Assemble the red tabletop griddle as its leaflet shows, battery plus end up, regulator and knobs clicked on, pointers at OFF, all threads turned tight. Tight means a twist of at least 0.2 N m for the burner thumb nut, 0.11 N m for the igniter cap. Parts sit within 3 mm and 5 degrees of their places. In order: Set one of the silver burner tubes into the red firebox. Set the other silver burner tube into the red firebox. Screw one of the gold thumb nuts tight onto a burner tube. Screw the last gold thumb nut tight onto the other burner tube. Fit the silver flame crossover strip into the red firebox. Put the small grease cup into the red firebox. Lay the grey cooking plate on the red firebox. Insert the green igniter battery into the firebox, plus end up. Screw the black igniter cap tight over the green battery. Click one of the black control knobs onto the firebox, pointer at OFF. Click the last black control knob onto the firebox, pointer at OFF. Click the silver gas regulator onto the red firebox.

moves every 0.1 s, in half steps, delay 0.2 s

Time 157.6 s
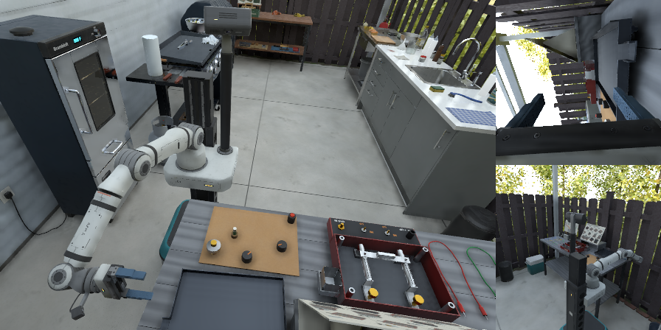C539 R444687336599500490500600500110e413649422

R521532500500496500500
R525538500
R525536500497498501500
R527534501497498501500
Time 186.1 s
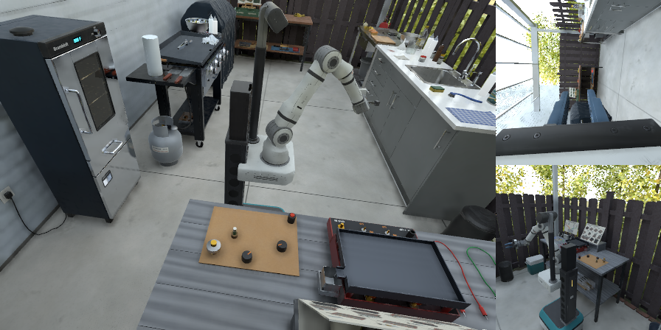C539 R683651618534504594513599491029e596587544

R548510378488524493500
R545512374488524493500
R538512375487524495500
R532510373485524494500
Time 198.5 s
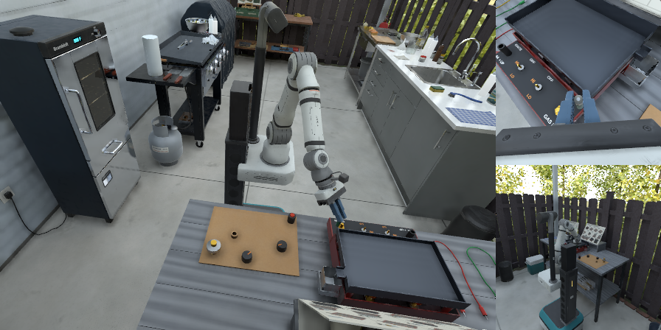C539 R605680397549570448427500431013e562583500

R611490498501480498500
R611490498499480497500
R612492496498480499500
R614494497500480500500
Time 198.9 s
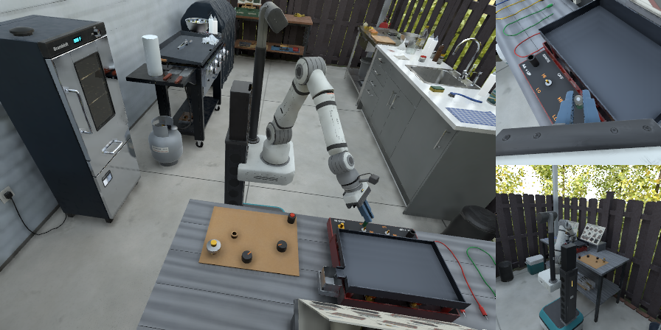C539 R627678397555570455437500423013e568585496

R611496498500480500500
R609502497500480500500
R605510497501480498500
R591516498499484497500
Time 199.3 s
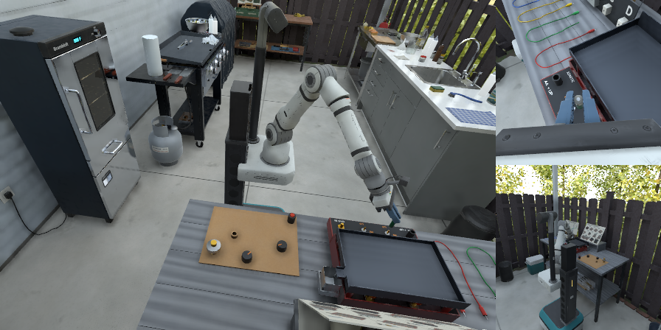C539 R655677397561571465451499413013e580592487

R569520500498488499500
R540518502500492500500
R518514501
hold
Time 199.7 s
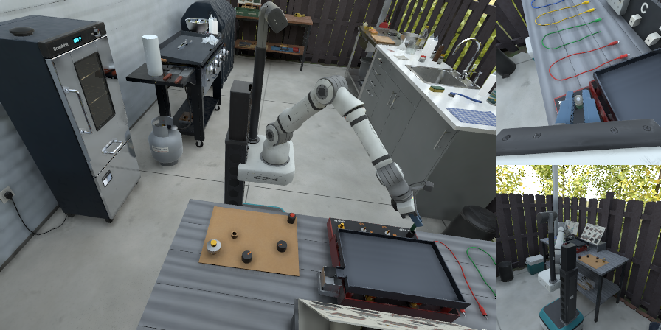C539 R671680396565570471460499408013e587597483

R500500500
hold
hold
R500500500
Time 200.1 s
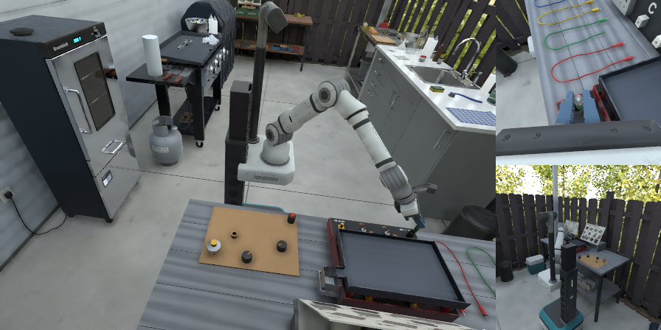C539 R674682396566570472461500408013e589598481

hold
hold
R497500501
hold
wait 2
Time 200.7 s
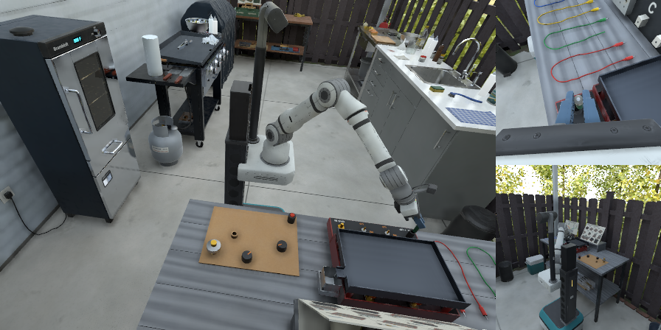C539 R674682396565570472461500408013e589598481

hold
R501502503
R502506505498498499500
R503508506
R502506505
R502506505
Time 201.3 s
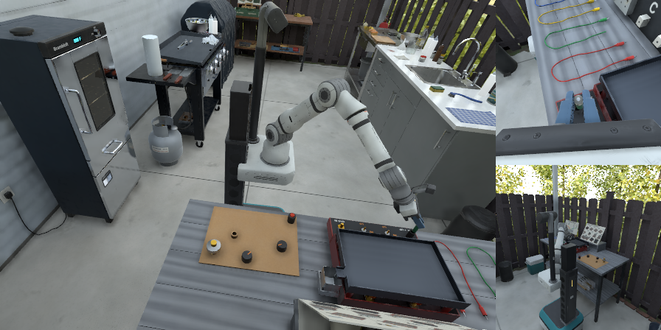C539 R674683397566570472462499407013e589598481

R502506505
R501508503
R500508500
R498508499
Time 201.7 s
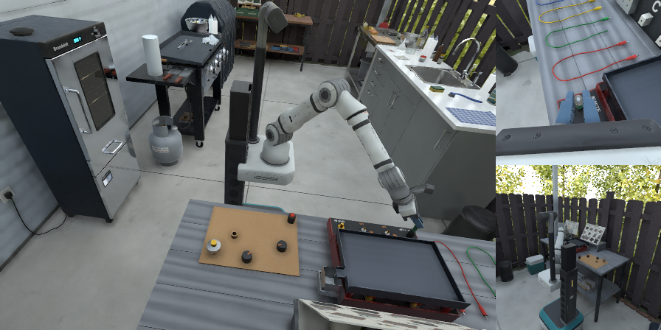C539 R674685398566570472462499407013e589598481

R498508499
R500508500
R500510500
R500510500
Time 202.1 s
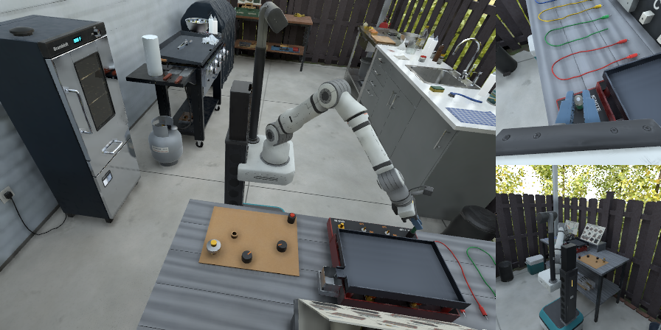C539 R674686398566570472462499407013e590599481

R500510500
R500510500
R500510500
R500510500
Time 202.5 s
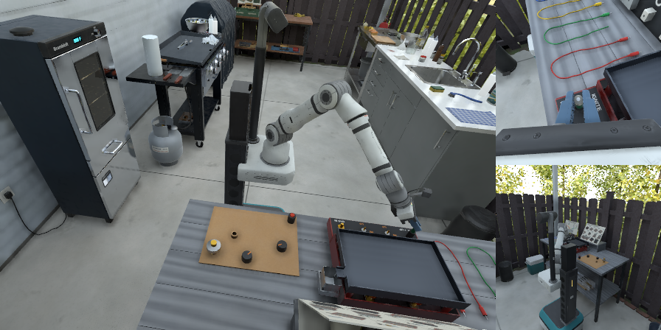C539 R674689398566570472462499407013e590600480

R500510500
R500510500
R500510500
R500512500
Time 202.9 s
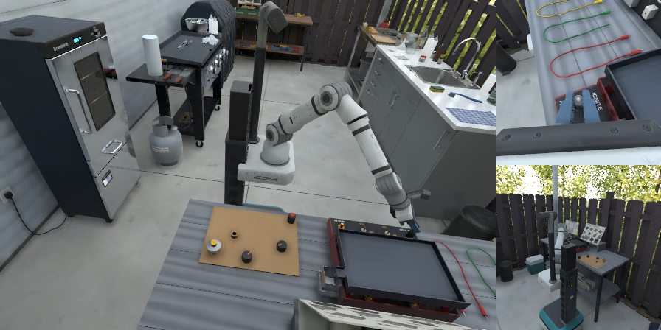C539 R674691398566570472462499407013e591601479

R500510500
R500510500
R500508500
hold
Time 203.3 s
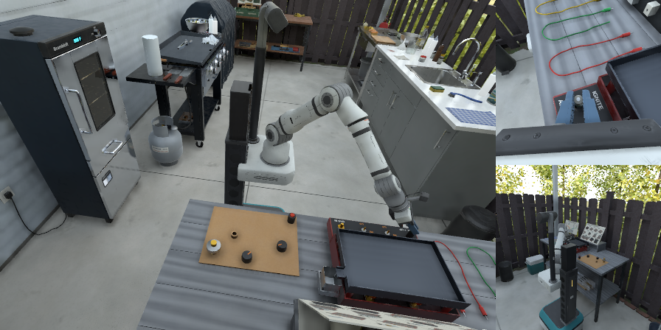C539 R674693398566570472462499407013e592602478

R500500500
hold
hold
hold
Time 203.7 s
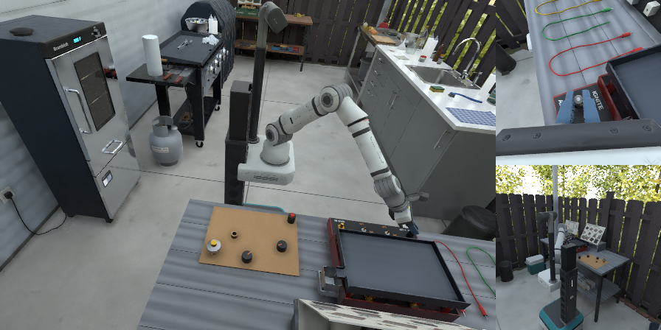C539 R674693398566570472462499407013e591602478

hold
hold
R500500500500498500510
R500500500500498500509
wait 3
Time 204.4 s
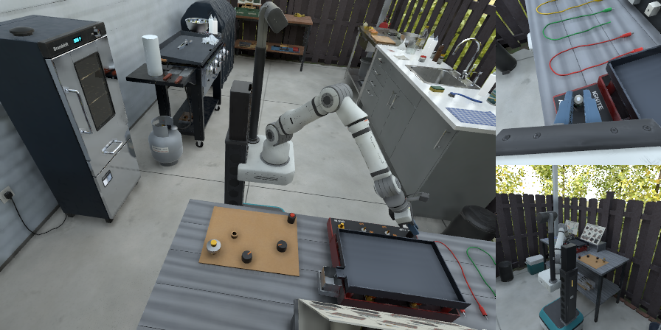C539 R674693398566570473463499407022e591602478

hold
R500496500
R500488500
R497474501501502498500
R495462502502506497500
R486458501506514494522
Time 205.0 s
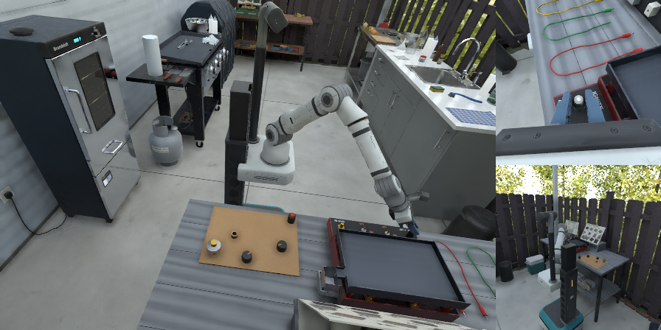C539 R674692398566570473463499407022e591601479

R473460503510524490500
R456468505515536485500
R439476507518546480500
R424488508516552484500
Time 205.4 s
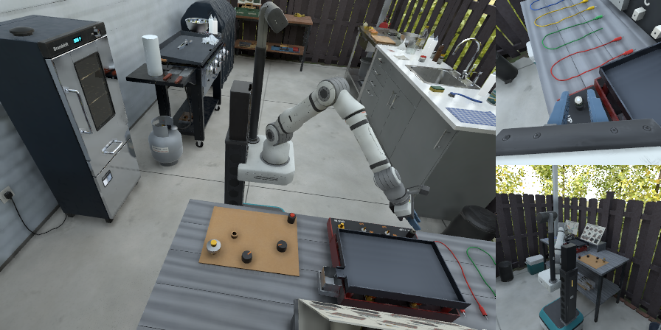C539 R670683399567567468450507413037e586595485

R410498509510550494500
R398506514504544505500
R390514516500538516500
R386518519495532525500
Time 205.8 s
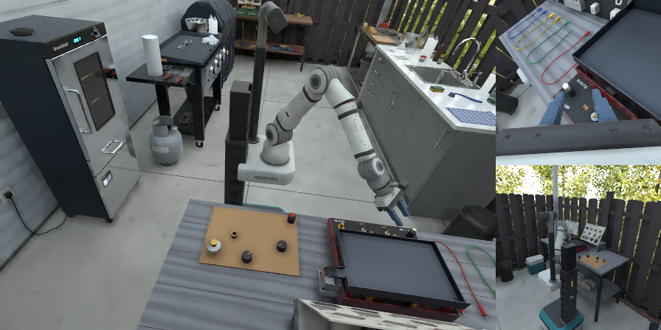C539 R655681400560565453427521435044e580589492

R386516519493528528500
R385516518493528528500
R385518518496530528500
R389518518502536522500
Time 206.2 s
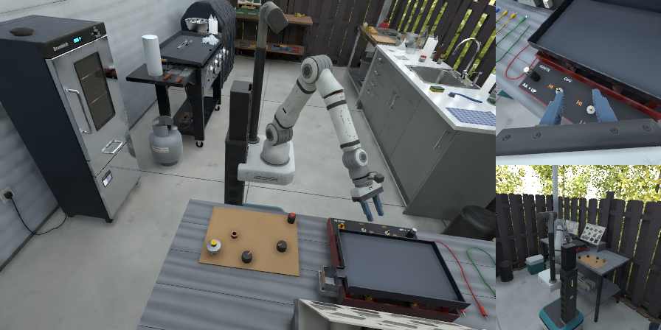C539 R628684404533571438409505458044e571583503

R396514518507544513500
R406512516510550503500
R418512516513556493500
R427512516516558488500
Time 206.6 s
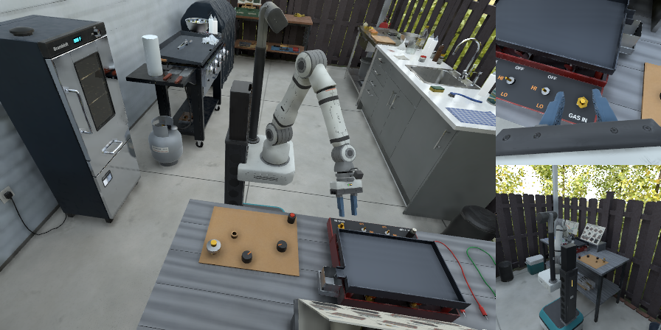C539 R607687408508575434402494482044e568581507

R434510516517558486500
R437510518518558485500
R439512519519560483500
R442514518520560481500
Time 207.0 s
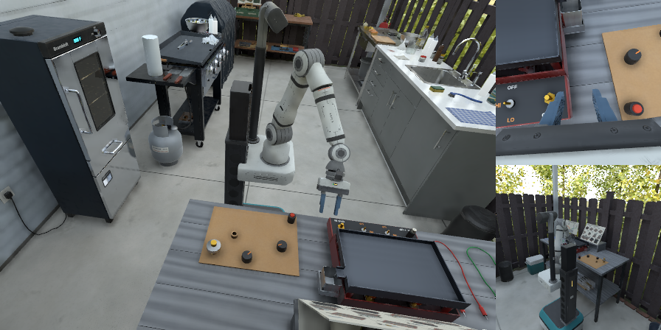C539 R590689412488582444403502523044e566581508

R444516519521558479500
R447518521521556479500
R452518521522556478500
R455520519522556478500
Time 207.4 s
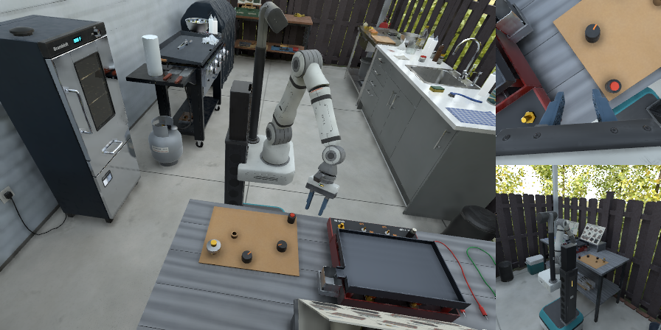C539 R577693416481591464423509564044e564581505

R456520517523554476500
R461520517522550478500
R469516515519544478500
R478512511514534483500
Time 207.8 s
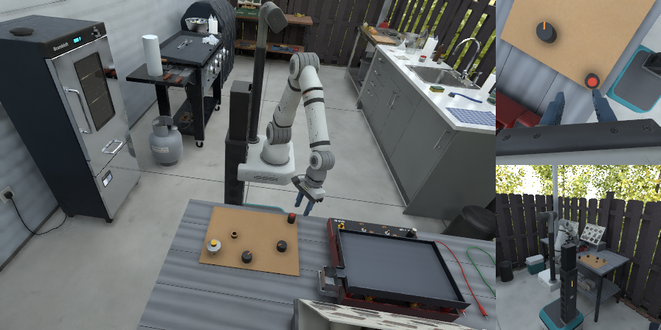C539 R566698420489599490462506592044e559583498

R485506506509522489500
R492502502504512493500
hold
hold
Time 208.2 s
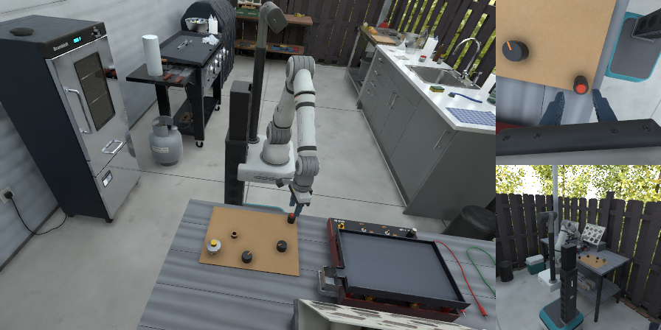C539 R562700422499600500483500599044e557584496

hold
R501506503
R503514504
R504524505
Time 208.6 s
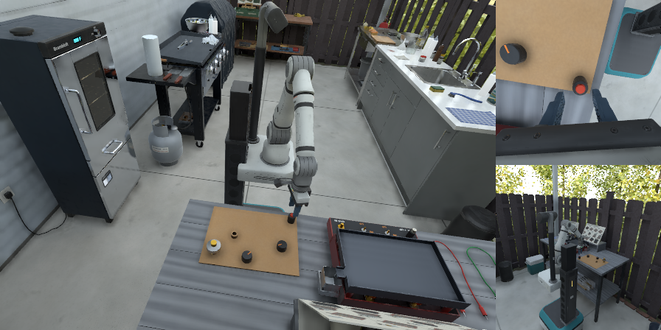C539 R561700423500600500485500599044e556584495

R504532505
R502536505
R501536503
R500532500
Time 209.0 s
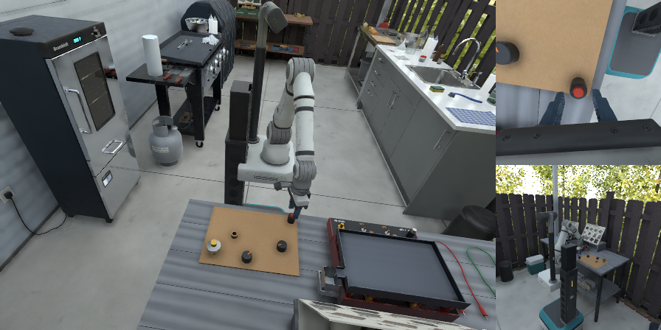C539 R562707424500600500485500599044e557585492

R500528500
R500522500
R499514502
R500506500
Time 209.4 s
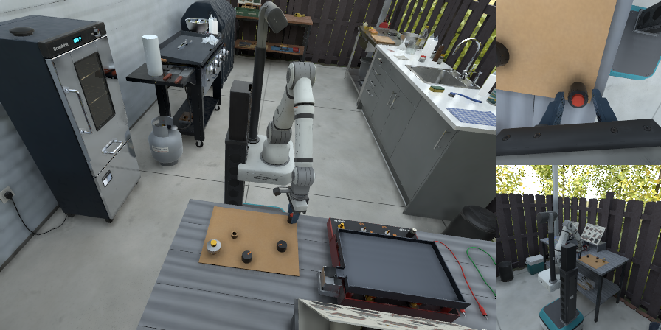C539 R562713424500600500485500599044e557587488

hold
hold
R500500500500500500460
R500500500500500500460
R500500500500500500460
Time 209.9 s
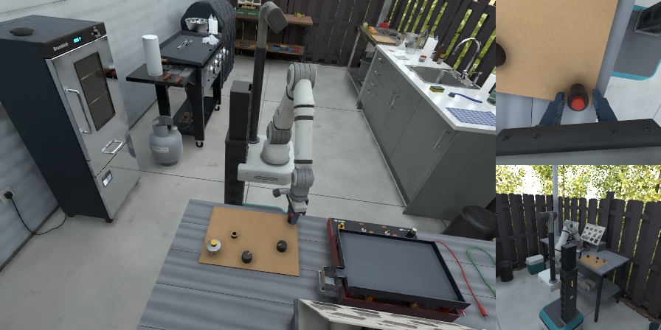C539 R562714424500600500485500599044e557588487

R500500500500500500465
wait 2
R500498500
R500492500
R502484501
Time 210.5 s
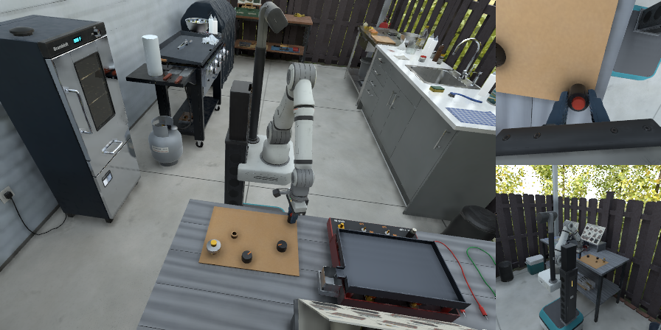C539 R562714424500600500485500599030e557588487

R507468499500496500500
R516454495500492500500
R533442491500486500500
R549434486500480500500
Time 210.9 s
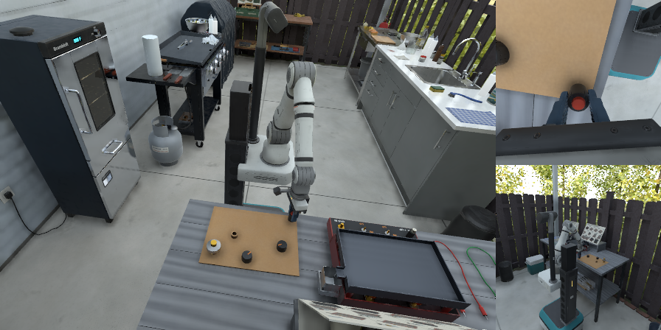C539 R563709423500600500483500599030e558586491

R564434483502474501500
R577438481500470500500
R585452479501466498500
R590464479501464498500
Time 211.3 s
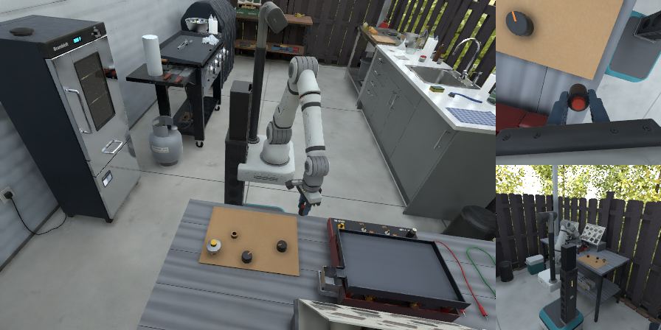C539 R575695420499600500467500594030e562584496

R595478478501462498500
R600486478498460499500
R601490479498458499500
R601490476501458498500
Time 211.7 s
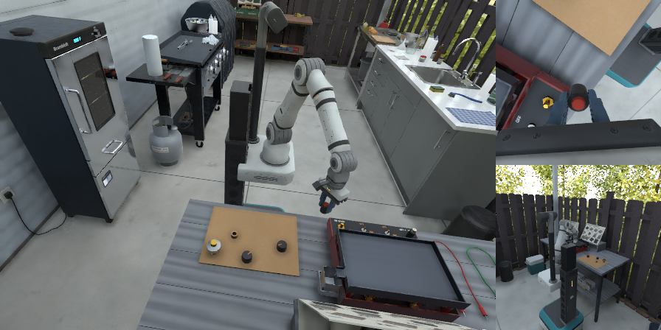C539 R592688417500600501445499584030e567585494

R601490476501460498500
R601490476499460497500
R600490478499460497500
R601492476500460500500
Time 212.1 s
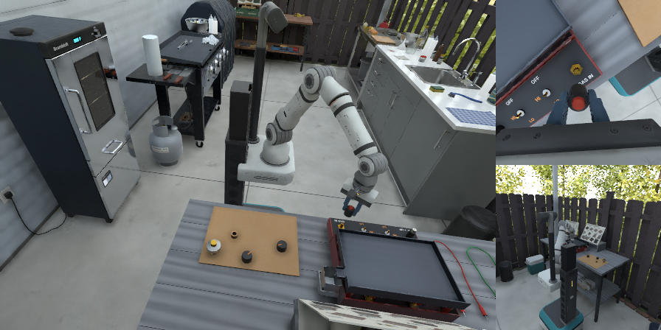C539 R617685411500600501420499559030e579592486

R601492476500460500500
R602492477499460497500
R601492476499460497500
R601494476498460499500
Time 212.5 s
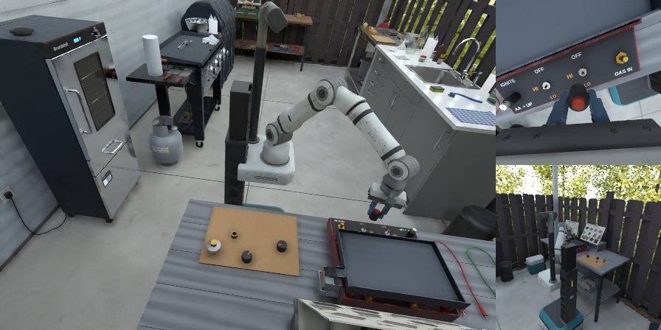C539 R640683406500600500405500532030e591601479

R600500478500460500500
R594504479501462498500
R579512482499468497500
R559514489498476499500
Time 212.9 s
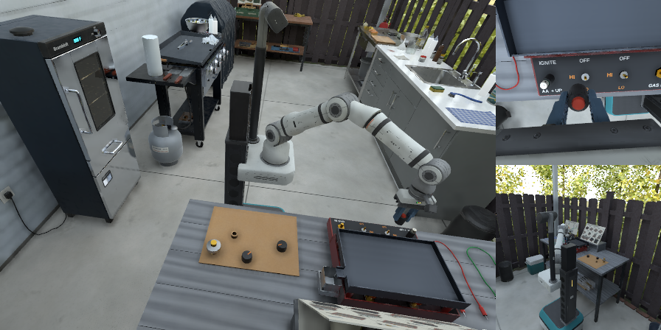C539 R661683401500600500400500502030e605616472

R533512493498486499500
R515510497500494500500
R504506500500498500500
hold
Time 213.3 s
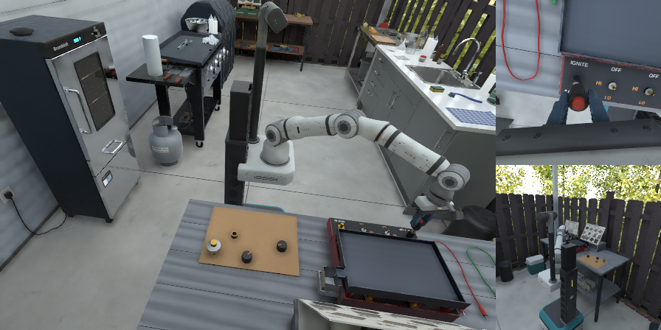C539 R672685399500600500401500487030e610624469

hold
R498498499
R498500499
R498502499
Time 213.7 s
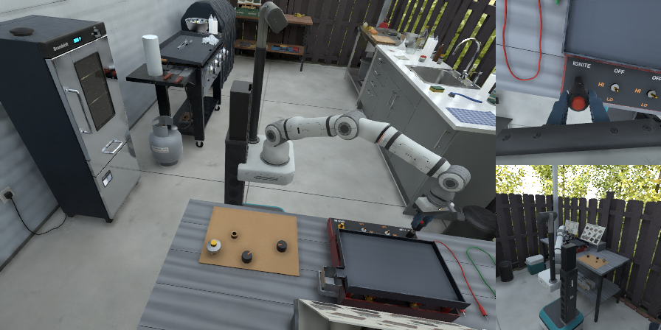C539 R673686399500600500401500486030e611625469

R497506501498500499500
R497508501
R497506501498500499500
R500504500
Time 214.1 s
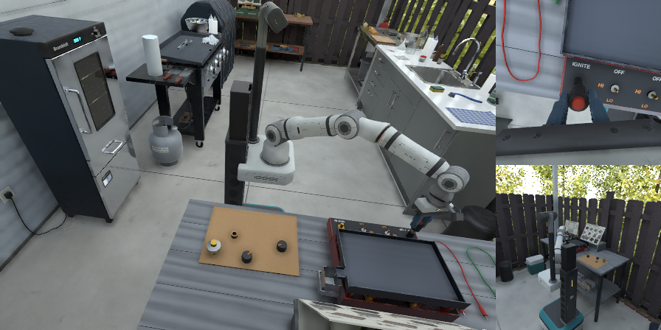C539 R672687399501600499401500486030e611624469

R500504500
R500506500
R500510500
R500510500
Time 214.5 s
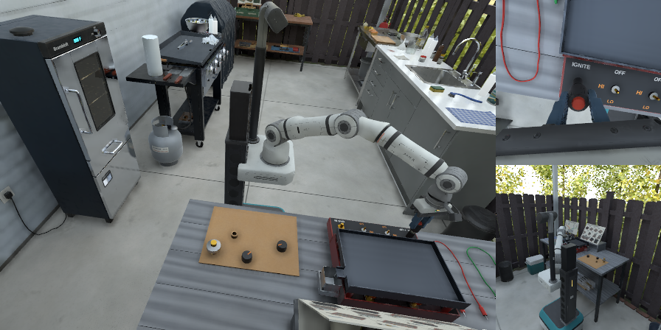C539 R672688399501600498401501486030e610623470

R500510500
R500510500
R500510500
R500510500
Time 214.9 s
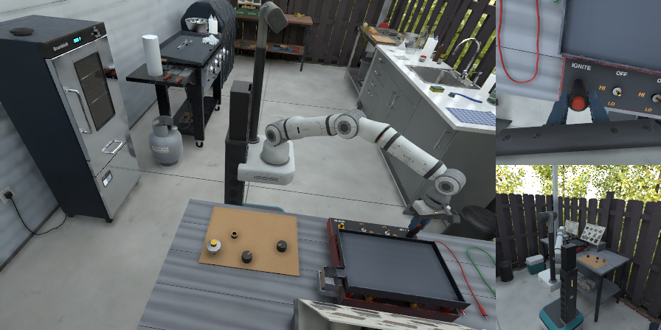C539 R672690399501600498401501486030e610624469

R500510500
R498510499
R498510499
R500510500
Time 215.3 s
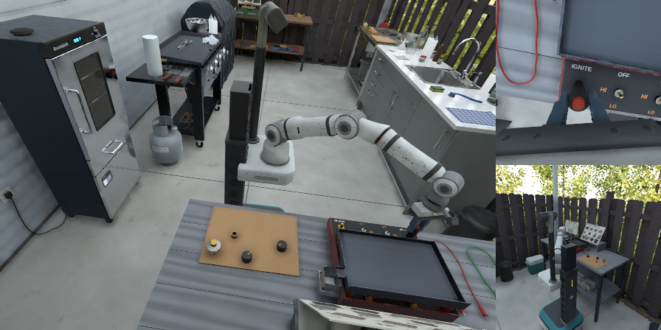C539 R672693399501600498401501486030e611624469

R500510500
R500508500
R498508499
hold
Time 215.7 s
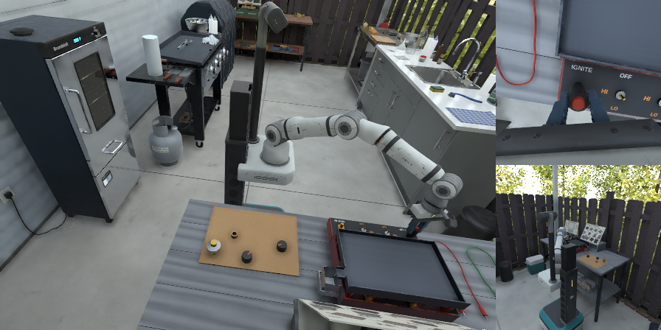C539 R673695399501600498401501486030e611624469

R500500500
hold
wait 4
R498500499500524500500
R498500499501552498500
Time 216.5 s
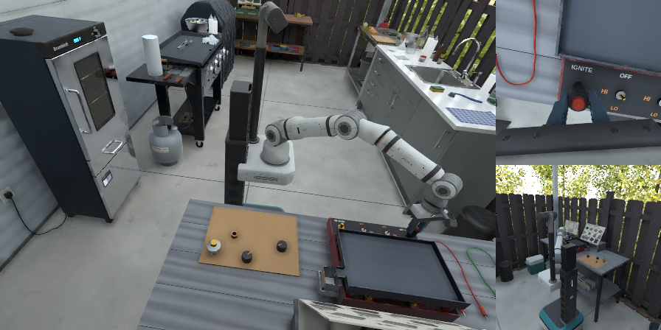C539 R673695399501600498401500486030e611624469

R498500499499578497500
R498500499499600497500
R500500500499610497500
R500500500499612497500
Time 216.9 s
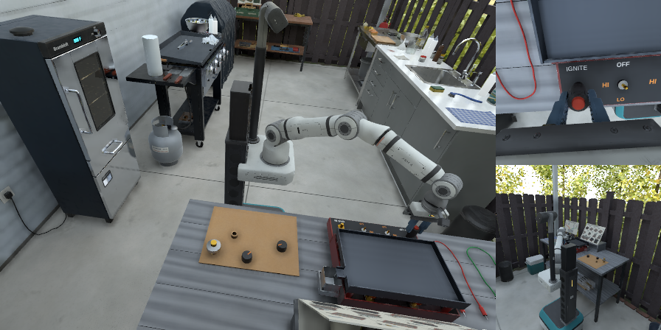C539 R673695399501600498402501521030e611624469

R500500500499612497500
R500500500499612497500
R501500498499612497500
R501500498499612497500
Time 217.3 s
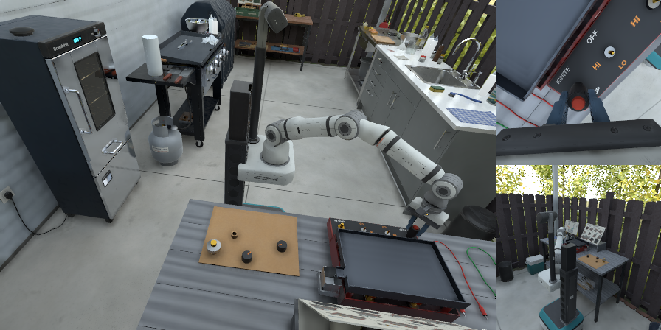C539 R672695399500600499450501587030e611625469

R501500498499612497500
R499500497499612497500
R499500497499612497500
R499500497498612499500
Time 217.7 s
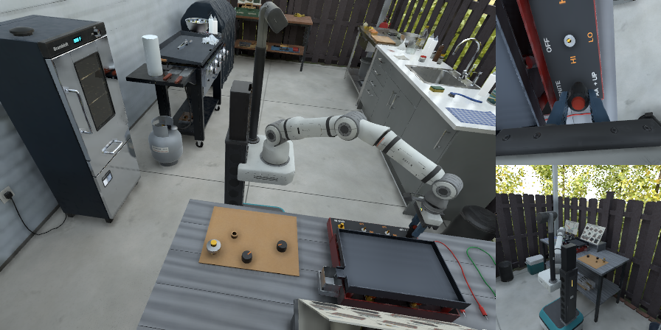C539 R672695399501600499541501591030e611625469

R499500497498612499500
R499500497499612497500
R499500497498612499500
R499502497498612499500
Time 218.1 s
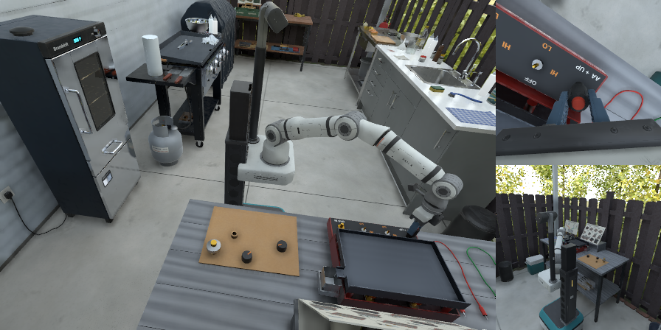C539 R672695399501600499595500530030e611625469

R499502497499612497500
R499502497499612497500
R499502497498612499500
R499502497498612499500
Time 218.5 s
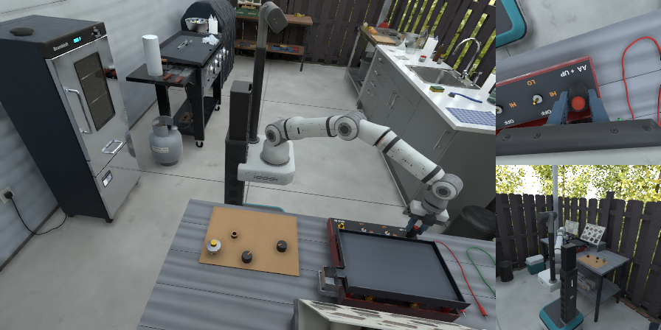C539 R672695399501600499586499448030e611625469

R498502499497612498500
R498502499497612498500
R498502499499612497500
R498502499499608497500
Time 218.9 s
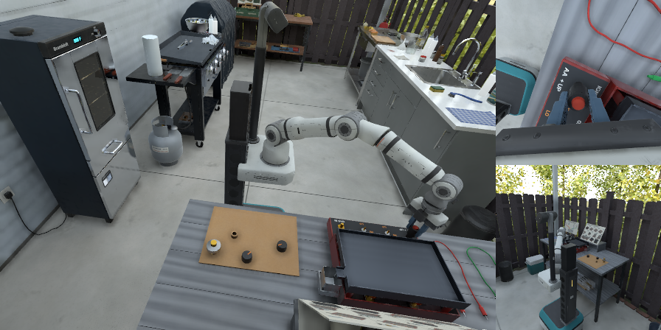C539 R673695399501600499529499404030e611625469

R498502499498588499500
R498502499498564499500
R498502499498534499500
R498502499500512500500
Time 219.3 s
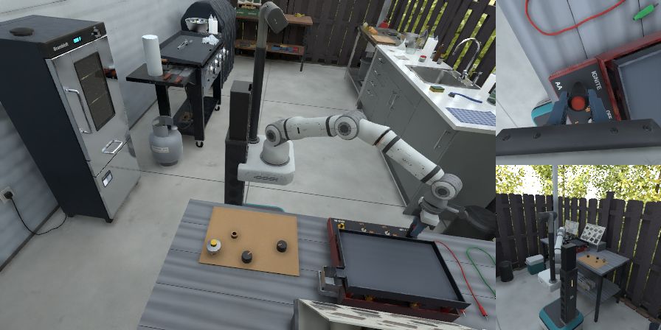C539 R673695399501600499449500414030e611624469

hold
hold
R498502499500498500510
R498502499500494500508
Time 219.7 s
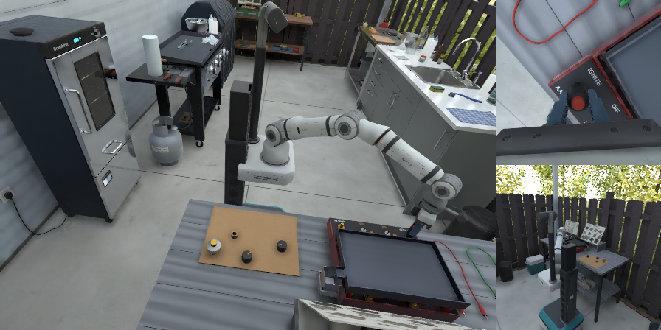C539 R673695399501600499440500420030e611624469

R498502499499472502500
R498500499499446502500
R502498501500416500500
R500498500500394500500
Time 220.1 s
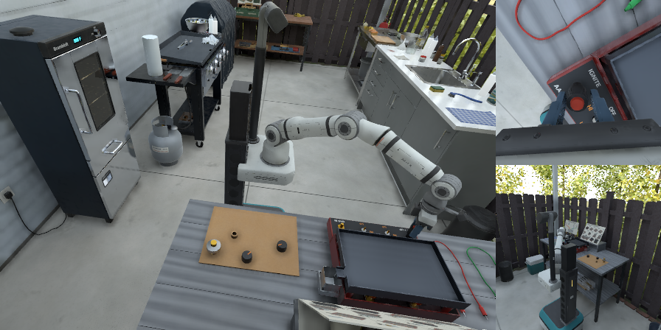C539 R672695399501600498458499409038e611624469

R500500500499384502500
R500500500499382502500
R500500500501382503500
R500500500501382503500
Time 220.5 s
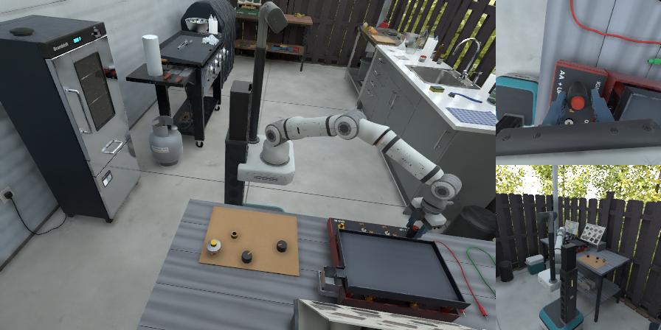C539 R672695399501600498529498404038e611624469

R500500500500382500500
R499498502500384500500
R497498501499384502500
R500500500499382502500
